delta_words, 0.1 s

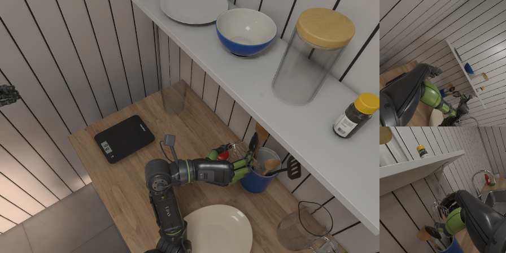R 151 630 353, 67 28 69, 74 -31 -60, 46, tips 14 17 124, 21 78 126, 4 77 125, -12 68 122, -28 71 110. L -475 546 430, 95 -9 -29, -30 -10 -95, 96, tips 15 12 123, 21 -106 124, 4 -106 125, -13 -107 122, -28 -104 102. Camera 1015, 3 83 56, 100 -3 0

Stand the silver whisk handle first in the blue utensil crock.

R right 16 down 17 away 2 tipaway 4 cw 3 tipleft 1 close 15t506541486i499471492m501483494r500500500l500500500 L right 0 tipaway 0
